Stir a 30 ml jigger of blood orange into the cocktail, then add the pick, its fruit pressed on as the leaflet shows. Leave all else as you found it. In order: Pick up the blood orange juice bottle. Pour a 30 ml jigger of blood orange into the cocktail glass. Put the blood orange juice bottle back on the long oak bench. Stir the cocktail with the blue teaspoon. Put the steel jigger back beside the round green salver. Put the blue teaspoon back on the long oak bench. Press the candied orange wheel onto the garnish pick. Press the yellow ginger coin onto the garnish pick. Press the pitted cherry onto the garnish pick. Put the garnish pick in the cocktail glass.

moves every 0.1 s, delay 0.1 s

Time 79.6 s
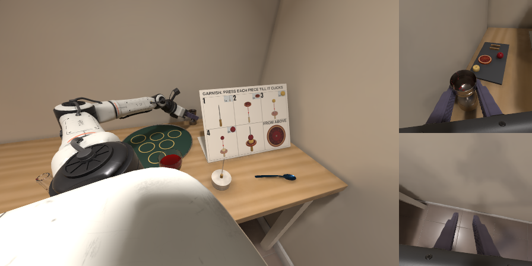C534 R628558206539591512531500405034e586525130 L492595436561558555567500426044e414544336 E563534

hold
hold
hold
hold
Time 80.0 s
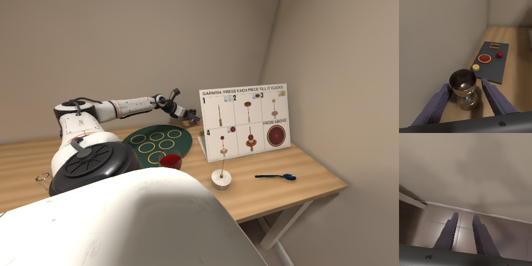C534 R628558206539591512531500405034e586525130 L492596436561558554567500425074e414544336 E563534

hold
L493493494
L486485487
L483474483499500501500
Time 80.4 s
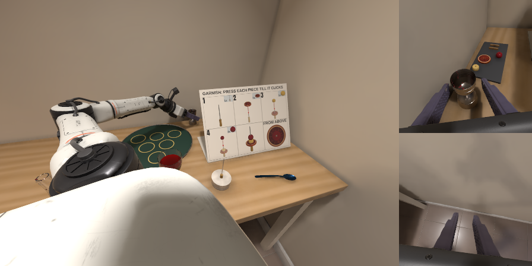C534 R628558206539591512531500405034e586525130 L489592433561558554567500426074e411543332 E563534

L488466484497500503500
L505462494495500506500
L523462506494501508479e523490525
L536469512492501509500
